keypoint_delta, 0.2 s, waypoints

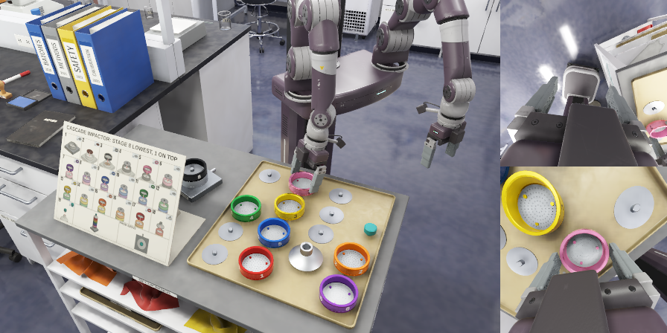R 138 838 984, -20 97 -10, -47 -1 88, 94. L 539 770 989, 0 100 0, -87 0 -49, 94. Base. Camera 877, -2 62 78, 100 4 0

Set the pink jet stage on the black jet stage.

R500506501501500494497500502 L500500500500500500500500500 B500500500
